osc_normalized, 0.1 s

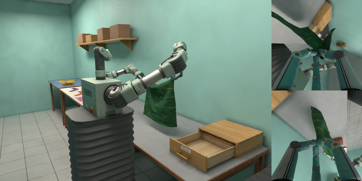R 557 -103 481, 14 38 -91, -55 80 24, 0, tips 0 -8 143, 6 1 141, -9 2 142. L 557 258 407, 16 -87 -48, 92 -5 40, 0, tips 0 9 143, 6 -5 142, -4 -4 142. Base. Camera -449 -1204 691, 51 84 -20, 85 -52 -3

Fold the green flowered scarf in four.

[0.045, -0.002, -0.033, 0.002, -0.005, -0.003, 0.62, 0.000, 0.000, 0.000, 0.000, 0.000, 0.000, 0.000, 0.000, 0.000, 0.044, 0.001, -0.036, 0.006, 0.002, -0.001, 0.62, 0.000, 0.000, 0.000, 0.000, 0.000, 0.000, 0.000, 0.000, 0.000, 0.000, 0.000, 0.000]
